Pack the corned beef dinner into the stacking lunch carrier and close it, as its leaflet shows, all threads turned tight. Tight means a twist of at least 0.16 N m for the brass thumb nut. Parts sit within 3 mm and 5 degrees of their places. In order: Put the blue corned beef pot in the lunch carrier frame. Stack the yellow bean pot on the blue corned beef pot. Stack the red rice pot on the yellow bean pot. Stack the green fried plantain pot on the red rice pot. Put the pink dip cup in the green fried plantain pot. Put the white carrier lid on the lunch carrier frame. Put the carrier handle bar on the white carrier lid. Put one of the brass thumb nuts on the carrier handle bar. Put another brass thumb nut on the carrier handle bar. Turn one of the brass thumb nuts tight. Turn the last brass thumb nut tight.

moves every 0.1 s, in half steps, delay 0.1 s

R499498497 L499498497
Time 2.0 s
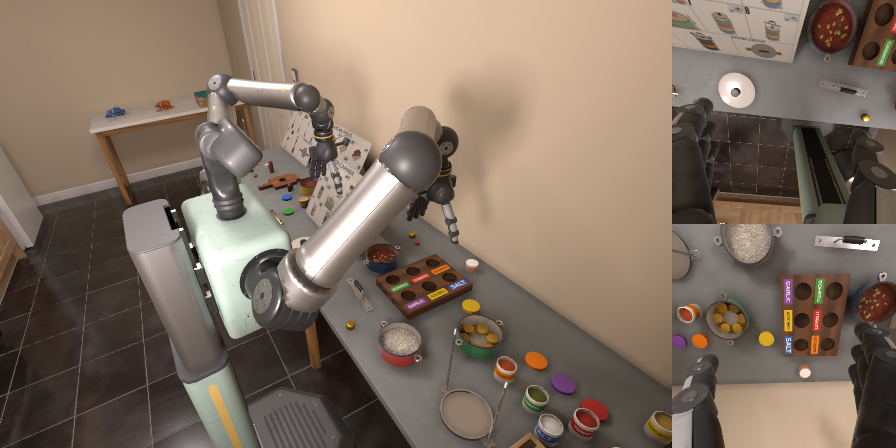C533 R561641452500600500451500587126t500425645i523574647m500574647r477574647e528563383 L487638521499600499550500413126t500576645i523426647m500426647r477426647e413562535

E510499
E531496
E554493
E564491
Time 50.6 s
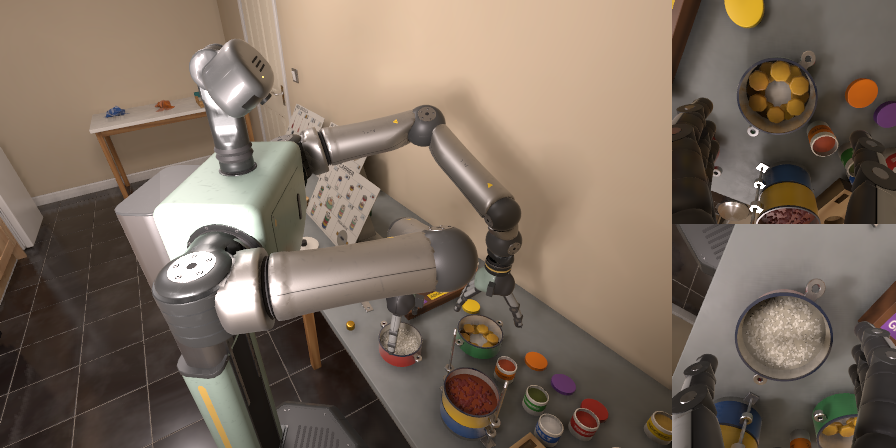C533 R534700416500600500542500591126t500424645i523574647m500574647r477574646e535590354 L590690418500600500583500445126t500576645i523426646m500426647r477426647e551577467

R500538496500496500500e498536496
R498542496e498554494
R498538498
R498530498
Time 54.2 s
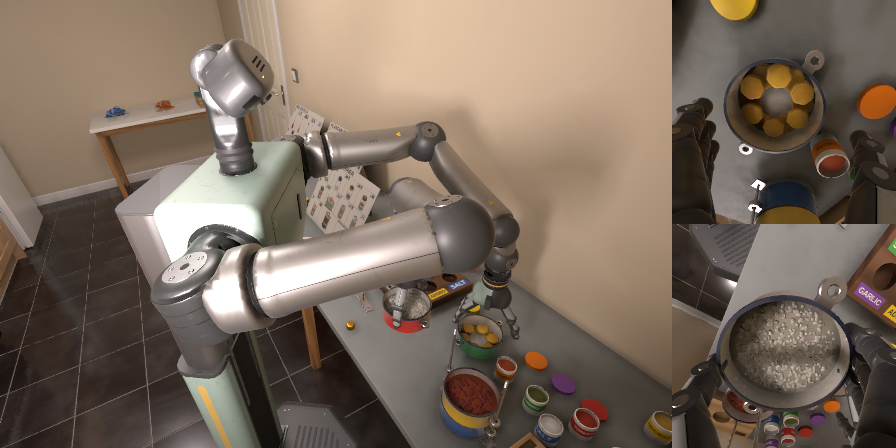C533 R536668408500600500549500587115t500434646i523562647m500566647r477562647e533567341 L591701417500600500583500445126t500576645i523426646m500426647r477426647e552587466

R530410446500516500500e474440444
R537422439500516500500e468438449
R547434433500516500500e468446449
R553448428500516500500e474468450
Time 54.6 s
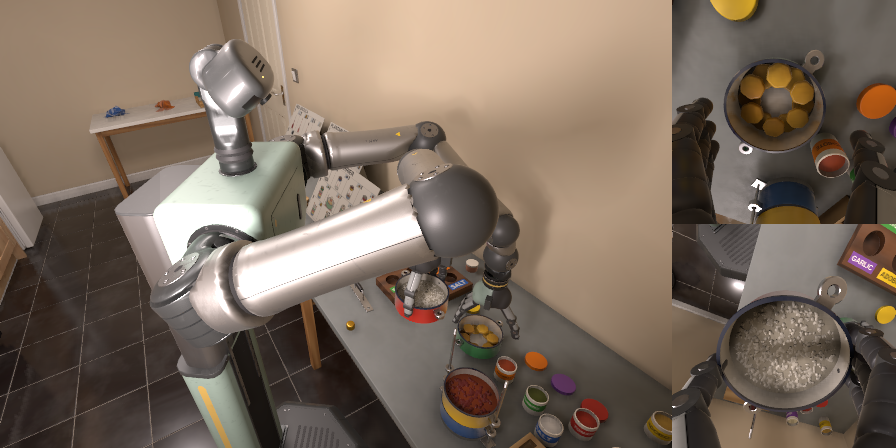C533 R544647395500600500561500579115t500434646i523562647m500566647r477562647e524549326 L591701417500600500583500445126t500576645i523426646m500426647r477426647e552587466

R558464422498518500500e481486453
R564476419498518500500e485496457
R564494420500516500500e493508461
R560510424500514500500e498516470
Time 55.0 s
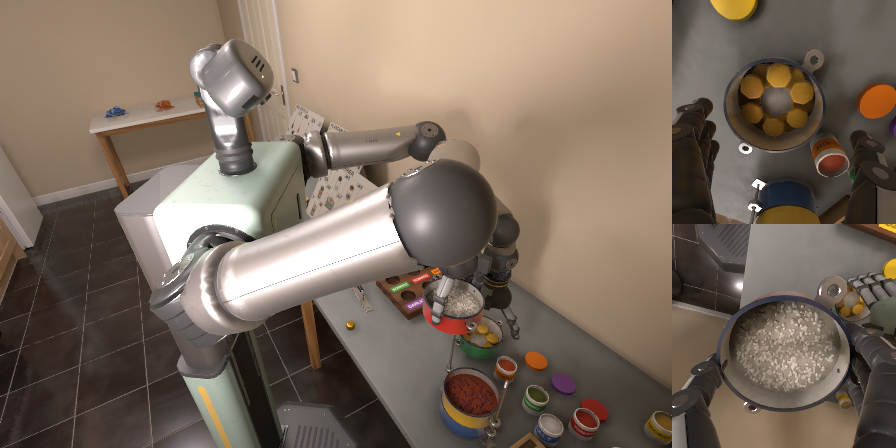C533 R558640378500600500571500571115t500434646i523562647m500566647r477562647e521548316 L591701417500600500583500445126t500576645i523426646m500426647r477426647e552587466

R540526447500510500500e505520482
R518534473498506498500
R505520492498502498500
R498504500
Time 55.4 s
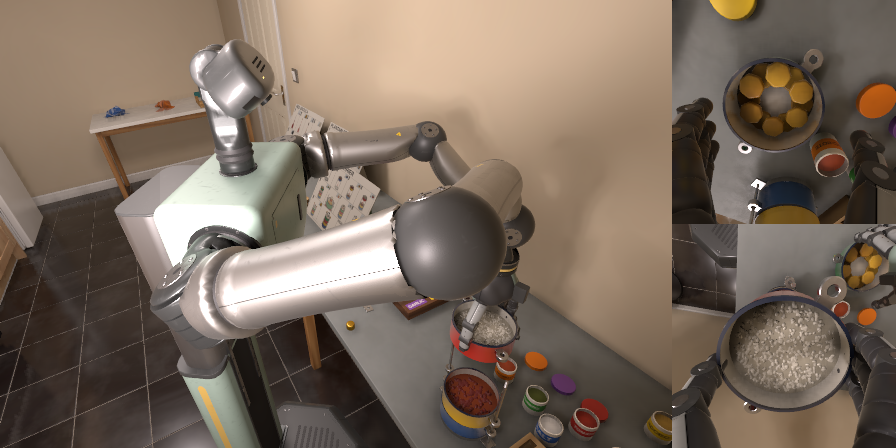C533 R566647368500600500575501566115t500434646i523562647m500566647r477562647e522552313 L591701417500600500583500445126t500576645i523426646m500426647r477426647e552587466

hold
hold
hold
hold
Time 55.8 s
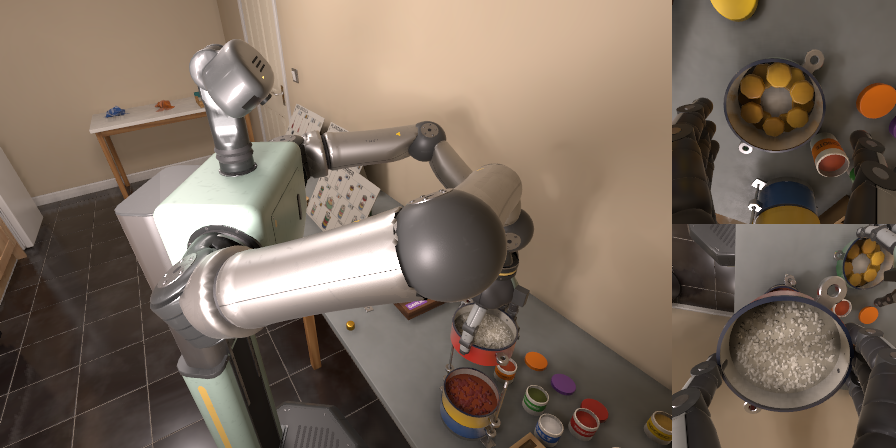C533 R566647368500600500575500566115t500434646i523562647m500566647r477562647e522552313 L591701417500600500583500445126t500576645i523426646m500426647r477426647e552587466

R496496502
hold
hold
hold
R496510494500502500500
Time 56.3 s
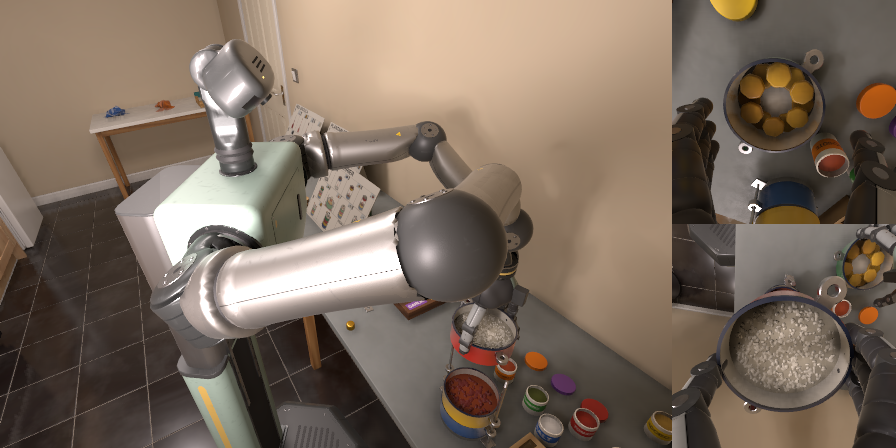C533 R566647368500600500575500566115t500434646i523562647m500566647r477562647e522552313 L590701417500600500583500445126t500576645i523426646m500426647r477426647e552587466

R497524490500504500500
R497542490500504500500
R499552492
R498558496
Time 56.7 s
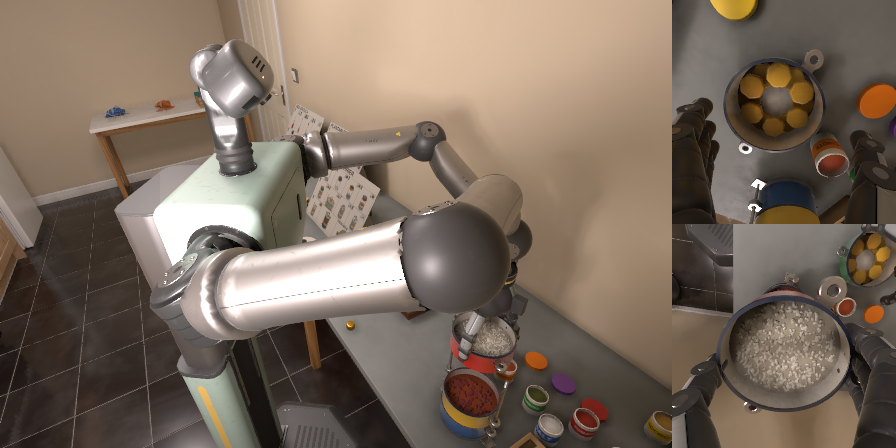C533 R566652367500600500576501564115t500434646i523562647m500566647r477562647e523555312 L591701417500600500583500445126t500576645i523426646m500426647r477426647e552587466

R496556500e514532503
R496544500e512524507
R496530500e510520507
R496514500e506512502
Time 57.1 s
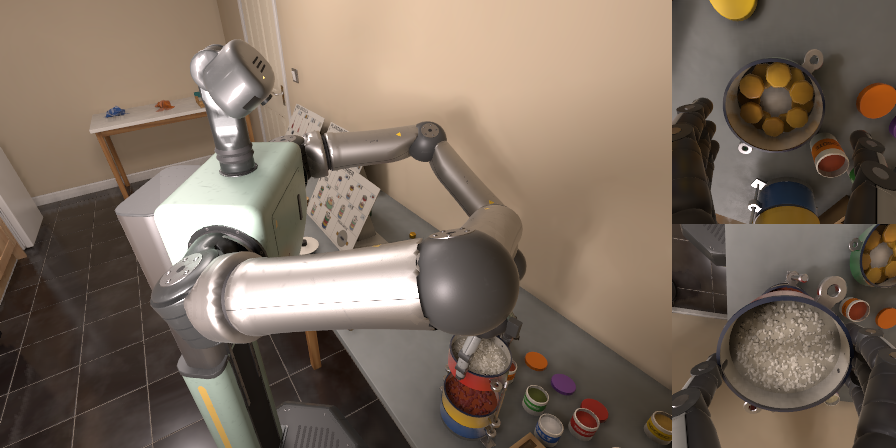C533 R566666366499600499577501564115t500434646i523562647m500566647r477562647e526563312 L591701417500600500583500445126t500576645i523426646m500426647r477426647e552587466

Rt500537501m500476503e502506500
hold
hold
R498476502500494500500
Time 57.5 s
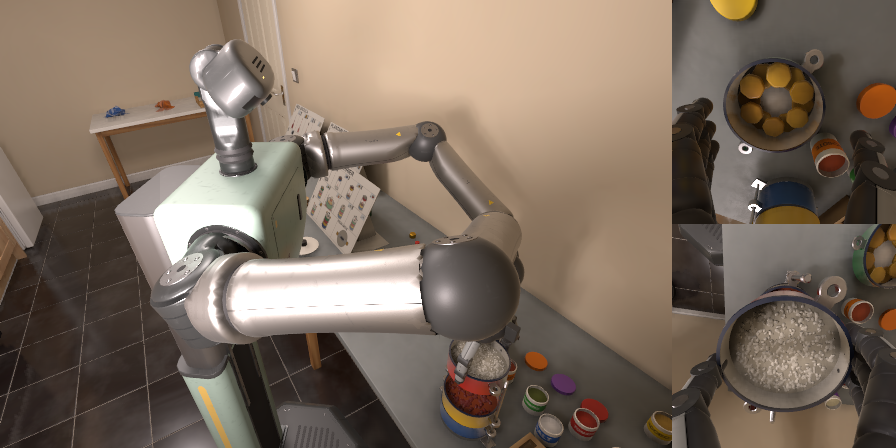C533 R566667366500600500577501564115t500434645i523562647m500566647r477562647e526563312 L591701417500600500583500445126t500576645i523426646m500426647r477426647e552587466

R498458502500486500500
R498464500500476498500
R496480500500468500500
R498492500500468500500e499488510
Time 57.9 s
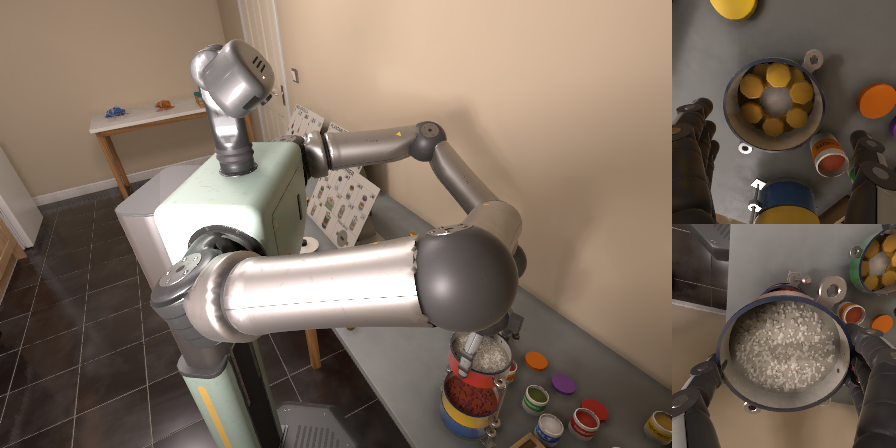C533 R565661366500600500567500574115t500434645i523562647m500566647r477562647e525559312 L590701417500600500583500445126t500576645i523426646m500426647r477426647e552587466

R500498500500472500500e499490510
R498504500500482500500
R496506500500492500500
R496508500500496500500
